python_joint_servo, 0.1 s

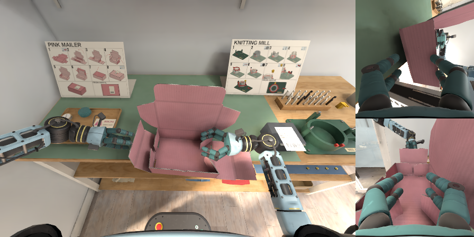R joints -6 17 4 104 -78 87 -173, 386 -103 897, 5 99 -9, 100 -5 1, 44, tips 18 -30 131, 19 30 131, -19 32 131, -19 -34 131. L joints 60 82 -88 108 -28 51 -118, 395 198 899, 7 -89 -45, -25 -45 86, 59, tips 18 38 131, 19 -38 131, -19 -37 131, -19 54 129. Torso joints 677. Base. Head 0 51. Camera 126 1 1372, 63 0 -78, 0 -100 0
right.servo_j([-0.112, 0.301, 0.062, 1.814, -1.365, 1.516, -3.012])
right.gripper.move(0.044)
right.move_thumb(0.018, -0.030, 0.131)
right.move_index(0.019, 0.030, 0.131)
right.move_middle(-0.019, 0.032, 0.131)
right.move_ring(-0.019, -0.034, 0.131)
left.servo_j([1.046, 1.426, -1.536, 1.884, -0.497, 0.883, -2.055])
left.gripper.move(0.059)
left.move_thumb(0.018, 0.038, 0.131)
left.move_index(0.019, -0.038, 0.131)
left.move_middle(-0.019, -0.037, 0.131)
left.move_ring(-0.019, 0.054, 0.129)
torso.move(0.677)
base.move(0.000, 0.000, 0.000)
head.move(0.001, 0.889)

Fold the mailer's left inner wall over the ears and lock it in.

right.servo_j([-0.108, 0.298, 0.058, 1.799, -1.362, 1.519, -3.012])
right.gripper.move(0.045)
right.move_index(0.019, 0.031, 0.131)
right.move_middle(-0.019, 0.029, 0.131)
right.move_ring(-0.019, -0.030, 0.131)
left.servo_j([1.085, 1.398, -1.548, 1.957, -0.632, 0.754, -1.944])
left.gripper.move(0.070)
left.move_thumb(0.018, 0.044, 0.131)
left.move_index(0.019, -0.044, 0.131)
left.move_middle(-0.019, -0.044, 0.131)
left.move_ring(-0.019, 0.047, 0.131)
